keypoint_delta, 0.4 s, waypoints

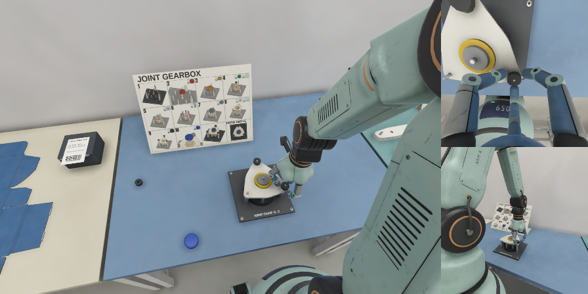R 204 603 303, 0 100 0, 95 0 -30, 31, tips 0 -23 146, 20 12 147, -20 11 147. Base. Camera 700, 0 80 60, 100 0 0

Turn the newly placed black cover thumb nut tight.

R501500500500499454497500545t500500500i500500500m500500500 B500500500
